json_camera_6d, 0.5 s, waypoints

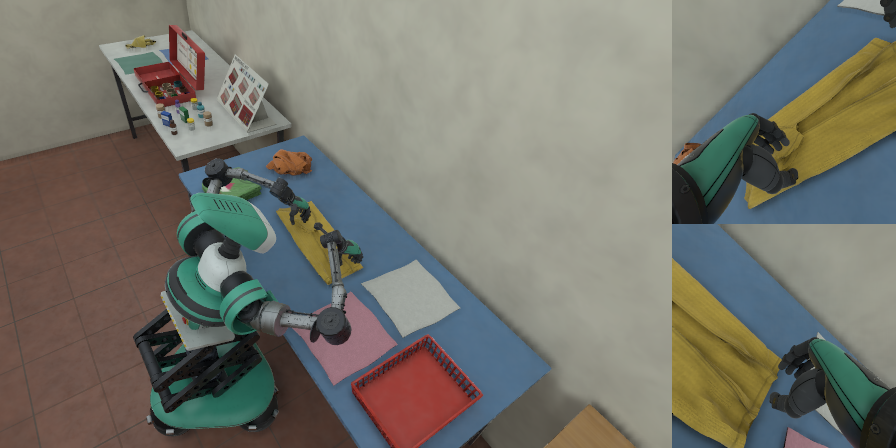R 40 145 1727, -8 72 69, 78 -39 50, 37, tips 15 21 124, 21 73 126, 4 73 126, -13 73 122, -28 75 109. L -160 -14 1860, -16 74 66, -85 24 -48, 37, tips 15 -21 125, 21 -73 126, 4 -73 125, -13 -73 122, -28 -76 109. Base. Camera 1395, 7 -71 -70
{"right": {"position": [0.040, 0.145, 1.727], "rotation": [-0.627, -0.571, 0.530, 0.776, -0.390, 0.496], "gripper": 0.037, "thumb": [0.015, 0.021, 0.124], "index": [0.021, 0.073, 0.126], "middle": [0.004, 0.073, 0.126], "ring": [-0.013, 0.073, 0.122], "little": [-0.028, 0.075, 0.109]}, "left": {"position": [-0.160, -0.014, 1.860], "rotation": [0.507, 0.634, -0.584, -0.846, 0.237, -0.477], "gripper": 0.037, "thumb": [0.015, -0.021, 0.125], "index": [0.021, -0.073, 0.126], "middle": [0.004, -0.073, 0.125], "ring": [-0.013, -0.073, 0.122], "little": [-0.028, -0.076, 0.109]}, "base": [0.000, 0.000, 0.000]}

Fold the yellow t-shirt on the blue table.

{"right": {"position": [0.009, 0.171, 1.697], "rotation": [-0.951, -0.260, 0.166, 0.299, -0.643, 0.705], "gripper": 0.037, "thumb": [0.015, 0.021, 0.124], "index": [0.021, 0.073, 0.126], "middle": [0.004, 0.073, 0.126], "ring": [-0.013, 0.073, 0.122], "little": [-0.028, 0.075, 0.109]}, "left": {"position": [-0.046, 0.021, 1.828], "rotation": [-0.060, 0.698, -0.713, -0.994, -0.106, -0.020], "gripper": 0.038, "thumb": [0.015, -0.021, 0.125], "index": [0.021, -0.073, 0.126], "middle": [0.004, -0.073, 0.125], "ring": [-0.013, -0.073, 0.122], "little": [-0.028, -0.075, 0.109]}, "base": [0.000, 0.000, 0.000]}
